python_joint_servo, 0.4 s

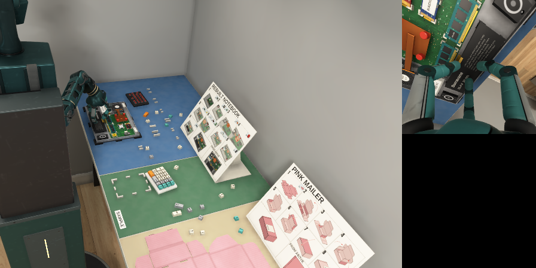R joints 28 40 62 -35 -82 -119, 530 -306 41, 0 0 -100, 0 100 0, 37, tips 0 -28 152, 23 13 151, -23 13 152. Torso joints 680. Base. Camera -958 -42 1139, 69 -40 -61, -41 -90 14
arm.servo_j([0.481, 0.691, 1.082, -0.615, -1.433, -2.069])
arm.gripper.move(0.037)
arm.move_thumb(0.000, -0.028, 0.152)
arm.move_index(0.023, 0.013, 0.151)
arm.move_middle(-0.023, 0.013, 0.152)
torso.move(0.680)
base.move(0.000, 0.000, 0.000)

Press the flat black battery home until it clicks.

arm.servo_j([0.482, 0.690, 1.058, -0.618, -1.412, -2.054])
arm.gripper.move(0.042)
arm.move_thumb(0.000, -0.030, 0.152)
arm.move_index(0.025, 0.015, 0.152)
arm.move_middle(-0.025, 0.015, 0.152)
base.move(0.000, 0.000, 0.001)
